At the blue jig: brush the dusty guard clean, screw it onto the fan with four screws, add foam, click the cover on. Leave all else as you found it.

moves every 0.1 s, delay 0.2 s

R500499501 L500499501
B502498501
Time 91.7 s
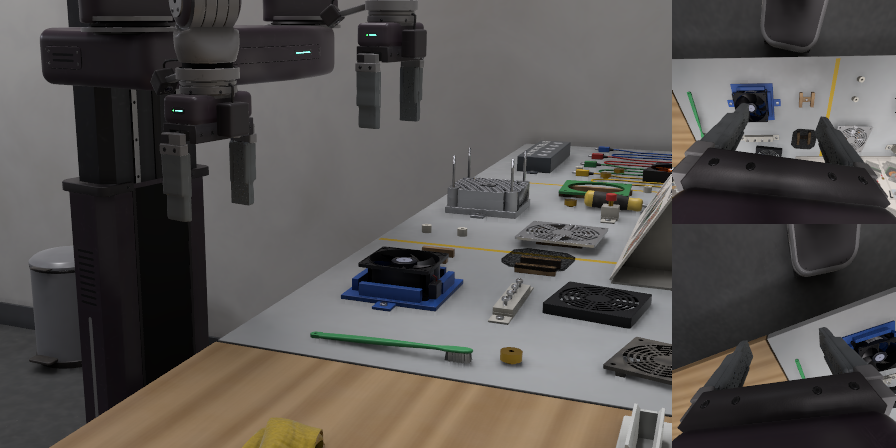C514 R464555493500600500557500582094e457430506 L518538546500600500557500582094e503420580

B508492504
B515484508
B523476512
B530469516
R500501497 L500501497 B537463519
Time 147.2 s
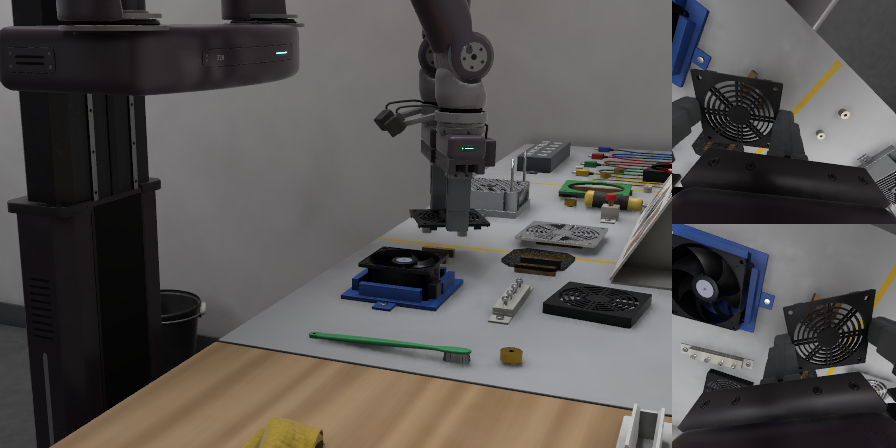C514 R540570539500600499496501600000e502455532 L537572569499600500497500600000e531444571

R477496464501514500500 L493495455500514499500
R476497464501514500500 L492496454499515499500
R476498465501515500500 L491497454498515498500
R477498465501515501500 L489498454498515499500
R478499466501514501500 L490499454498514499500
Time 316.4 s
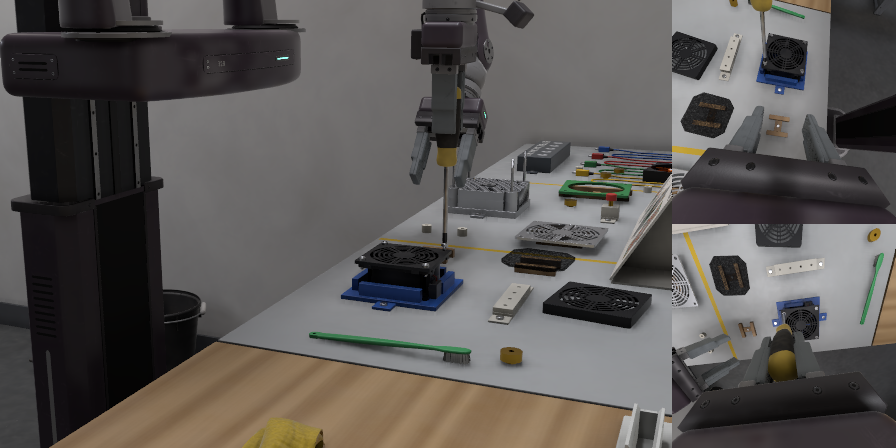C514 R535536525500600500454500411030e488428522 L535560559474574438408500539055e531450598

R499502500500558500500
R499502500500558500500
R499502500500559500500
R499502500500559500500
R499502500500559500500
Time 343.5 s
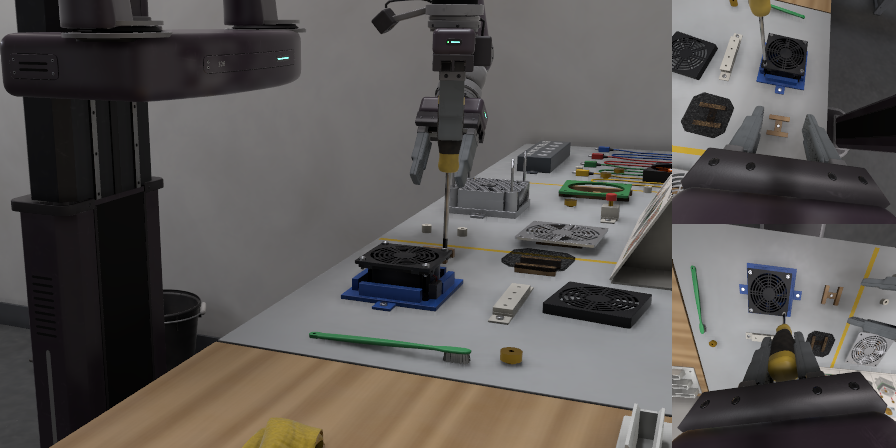C514 R536538524500600500531500595030e489430522 L535560559474574438408500539055e531450598

R498502499500555500500
R497502499500556500500
R497502500500556499500
R498502500500554500500
R499499500500496500500
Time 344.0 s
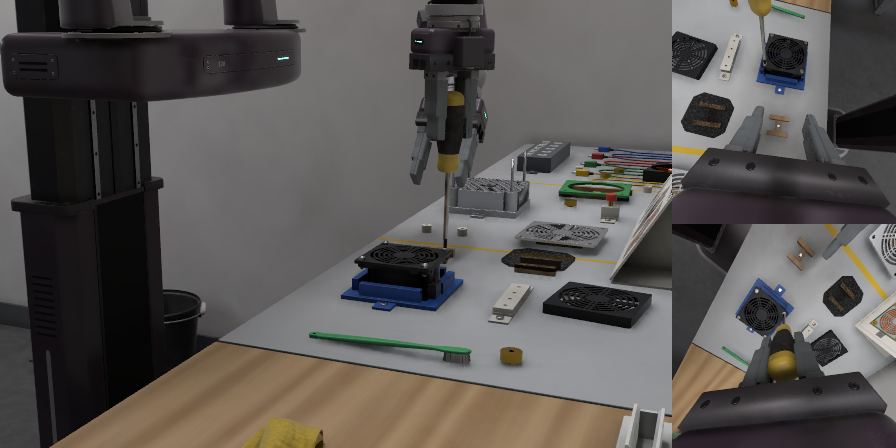C514 R535538524500600500597500526030e488429522 L535560559474574438408500539055e531450598

hold
hold
hold
hold
R499499499499503499500
R499499499499506500500
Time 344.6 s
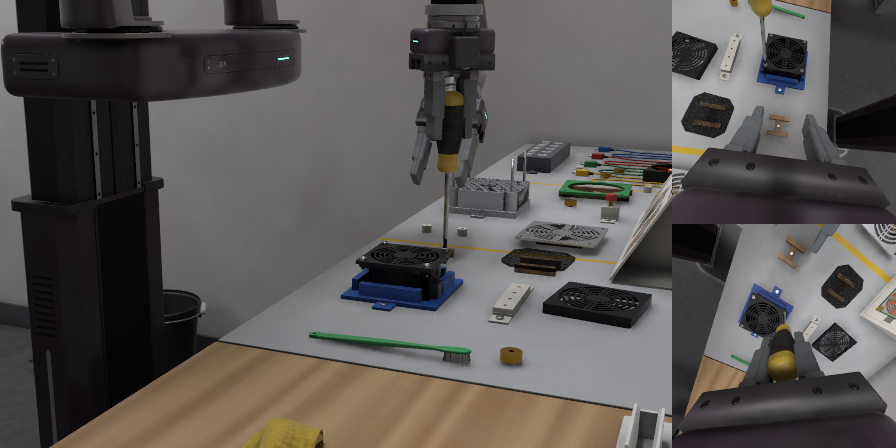C514 R535538524500600500596500529030e488429521 L535560559474574438408500539055e531450598

R499499499
hold
hold
hold
R498496500
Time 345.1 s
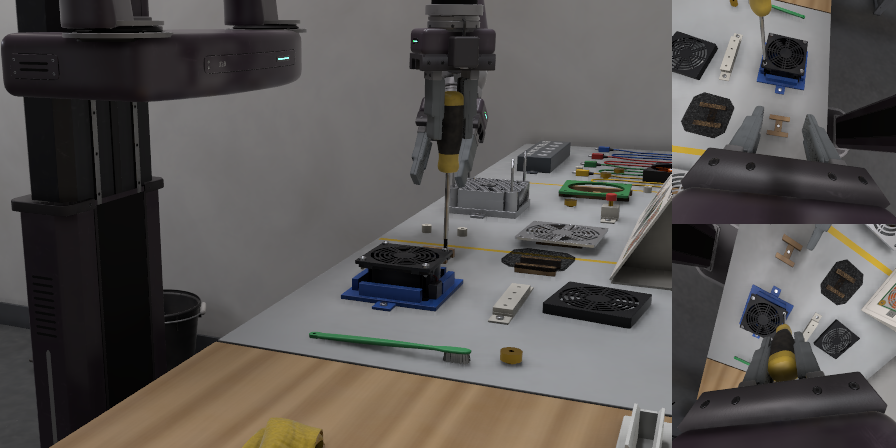C514 R535538524500600500597500524030e488430522 L535560559474574438408500539055e531450598

R498493500499500499500
R498492500
R498492501501498499500
R496493504507491497500
R494495507513484494500
R492497509515481491500
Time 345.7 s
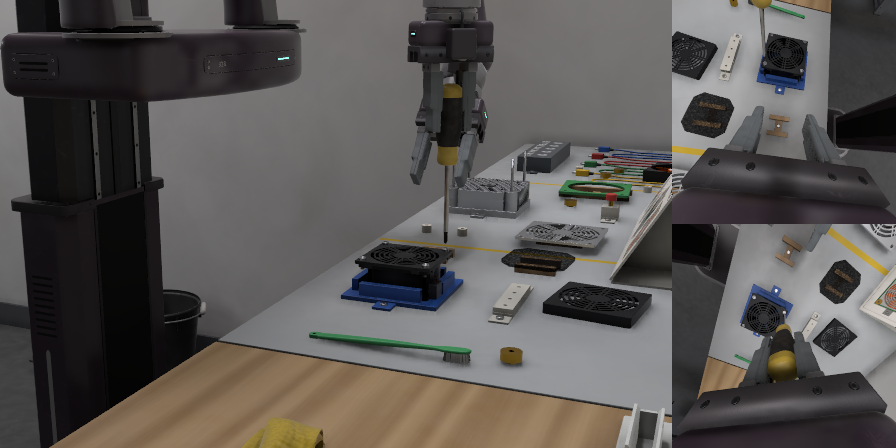C514 R535535524501600501596498527030e486427521 L535560559474574438408500539055e531450598

R492500510515480490500
R492504510514480489500
R493508510514480488500
R493512511513480486500
R493516511513481484500
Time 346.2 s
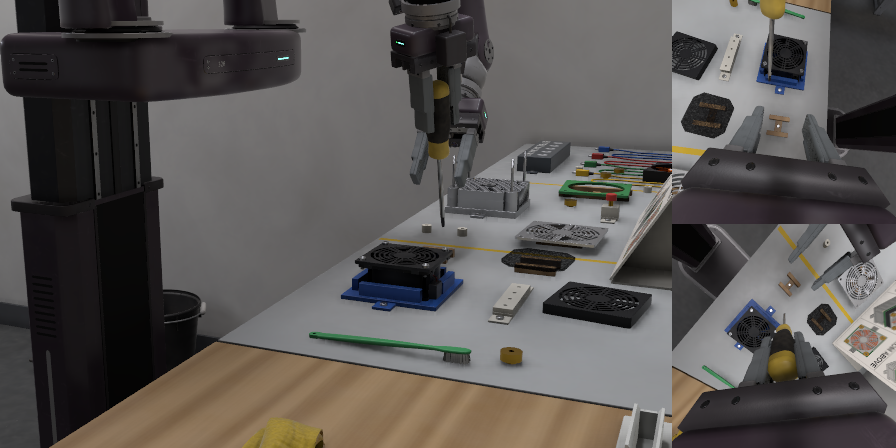C514 R531536530513595529579472555030e481427515 L535560559474574438408500539055e531450598

R493521512512482484500
R494525513512482483500 L498499498
R494528514512483481500 L495499491
R494527513511486481500 L492500483
R496517508506492488500 L490500479
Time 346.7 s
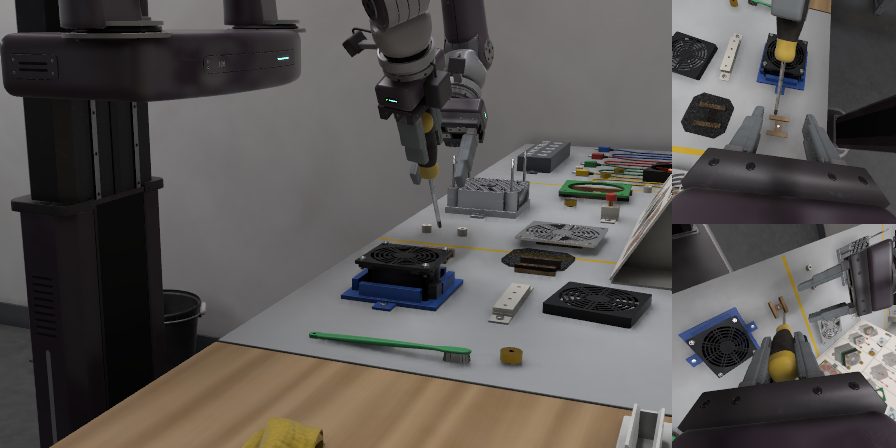C514 R529547536524580556544440567030e481443509 L535560559474574438408500539055e531449596

R497506503502497495500 L490499479
R498500501 L490498479
L490499480
L490499480
L491499480499500500460
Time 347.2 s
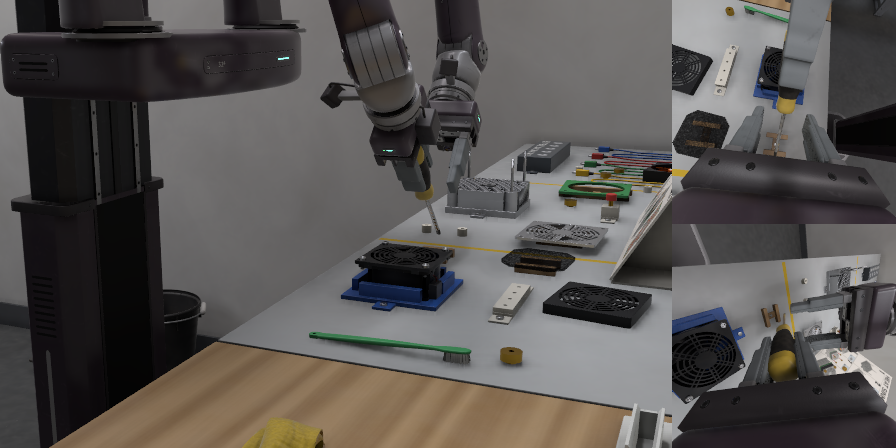C514 R528553539529571564527430566030e481450508 L530560548474574438408500539055e528449588

L494499487499500500460
L497499496500500500460
L498499501500500500490
L498499501500500500490
L498499500500500500490
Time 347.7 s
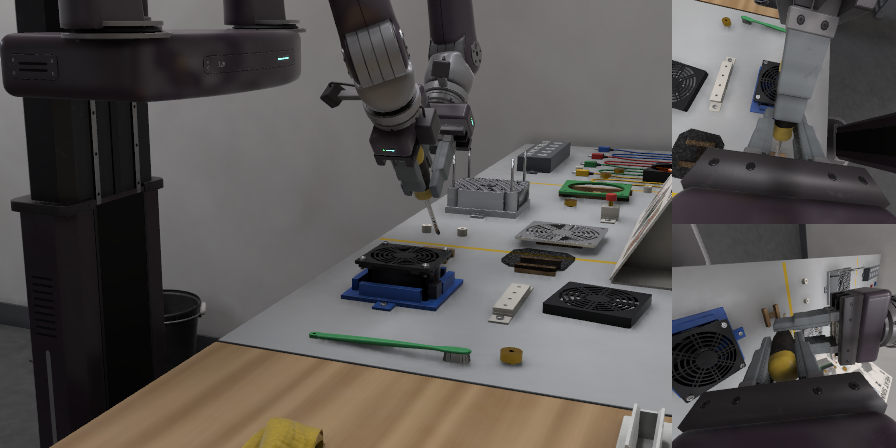C514 R528553539528571564527430566030e481450508 L527560541474574438408500539029e526449583

L498499500
hold
hold
R500500501500500500536
hold
hold
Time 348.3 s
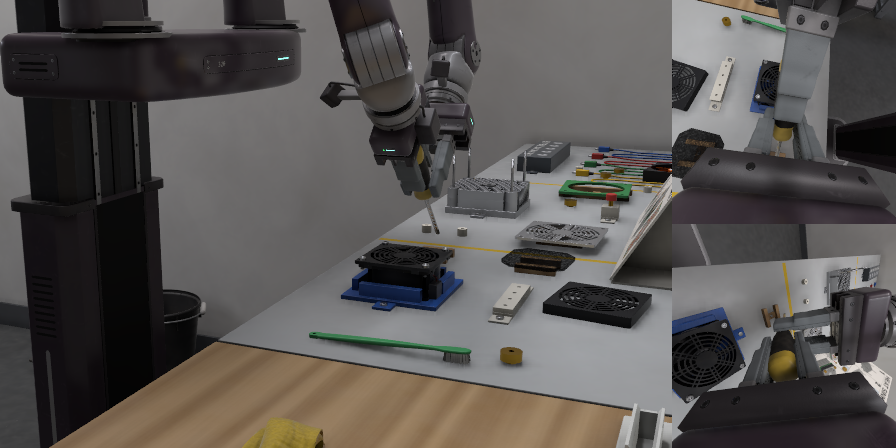C514 R528553539528571564527430566038e481450508 L527560541474574438408500539029e526449583

R499499500
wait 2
R496493495
R492482484
R488474475
R485473472498500501500 L499499500
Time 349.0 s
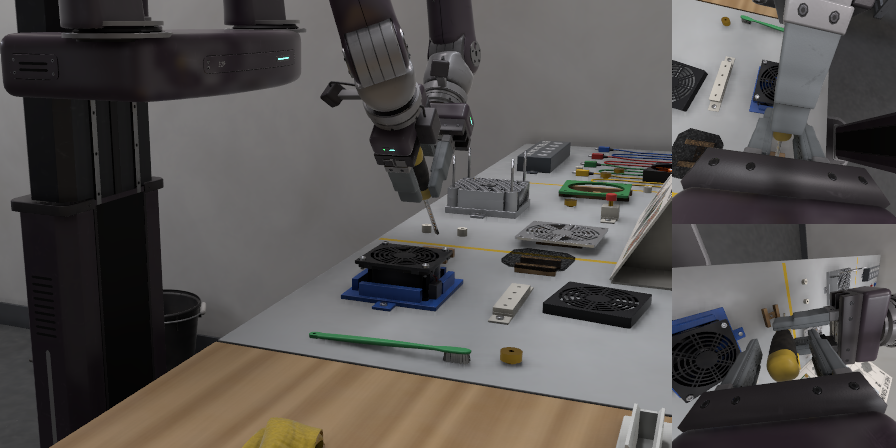C514 R527551537528571564527430566066e479447506 L527560541474574438408500539029e526449583

R482480471494500503460 L508500509503500498500
R477490470489500505460 L524501526509500496500
R475499472486499506460 L536501539514500494500
R475503474485499507474 L540502544516500493500
R475505475484500507500 L540502543516500493500
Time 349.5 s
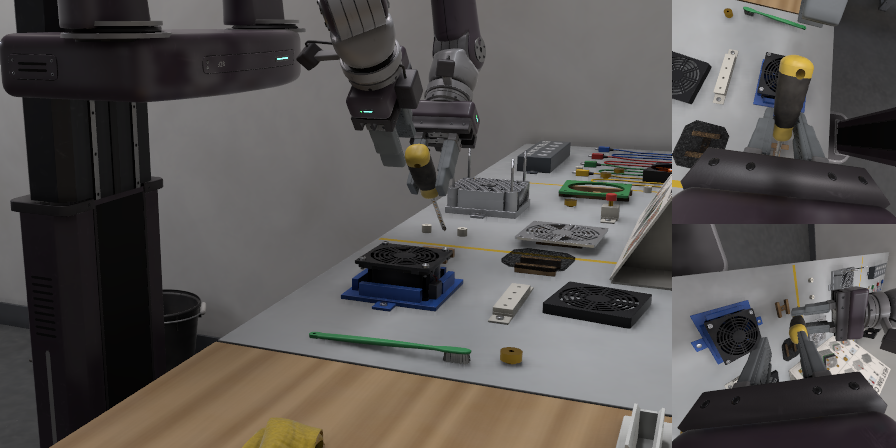C514 R517542522525579556531439573026e470435503 L534560548477580445408500539029e528447588

R475506475483500507500 L540501543516500493500
R475506475484500507500 L539500543516500493500
R475505475484500508500 L540500544516500493500
R475505475483500508500 L540501543516500493500
R475506475483499508500 L540501543517500493500
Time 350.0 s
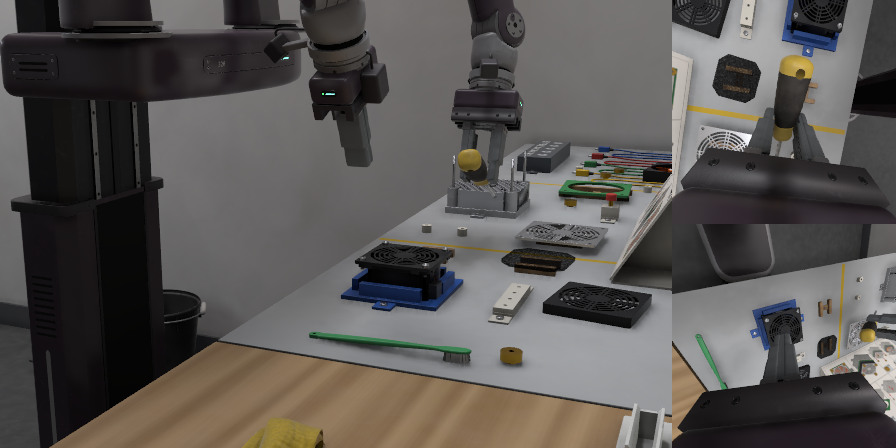C514 R505545508515594531537465586000e466429503 L555561571487594469408500539029e534443595

R475505475484500508500 L540500543517500493500
R474504474484500507500 L541499544516500492500
R480503480487500505500 L531499534513500494500
L515498517
hold
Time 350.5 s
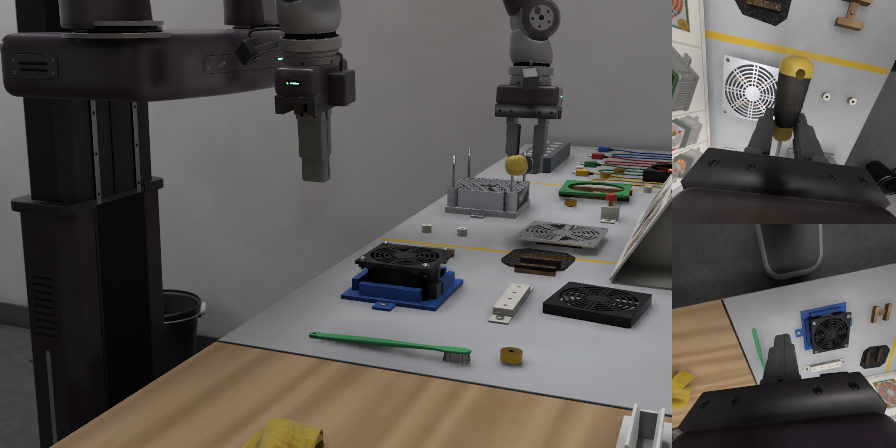C514 R492547495502600504539496592000e470424502 L577562594498600496408500539029e539446599

R498500499 L499498500501500499500
hold
hold
hold
B501503500
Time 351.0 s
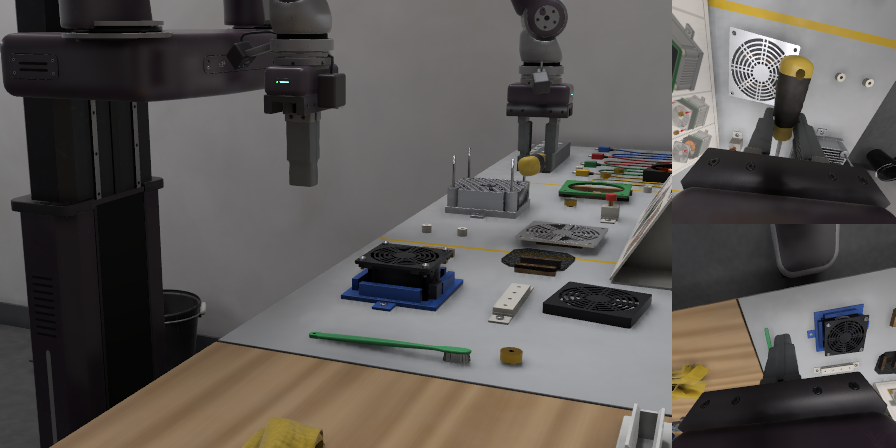C514 R491548494500600500539500592000e471424502 L579562596500600500408500539029e539446599

B505511500
B510522500
B515534500
B520544499
B523551499
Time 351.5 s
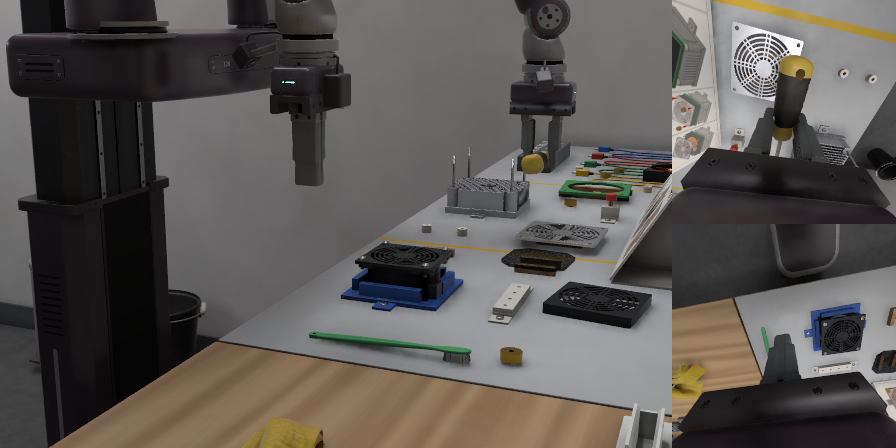C514 R495548497501600501540499592000e478424508 L583561600500600501408500539029e546446605

B525556500
B526558500
B527558499
B525555499
B523550500
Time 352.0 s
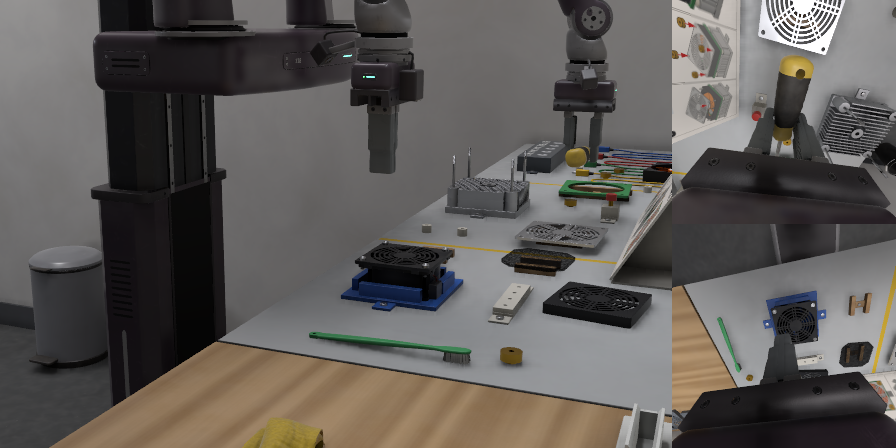C514 R519548520500600500540500592000e502424530 L607562622500600500408500539029e570446627

B519543500
B515533500
B510522500
R496499498500500500500 B505510500
hold
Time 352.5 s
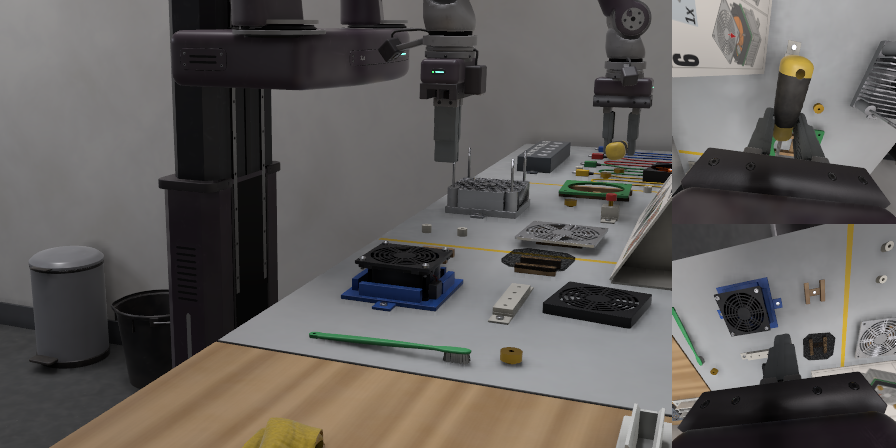C514 R538548537500600500540500592000e518424545 L627562639500600500408500540029e587446642

R497500498
hold
hold
hold
hold
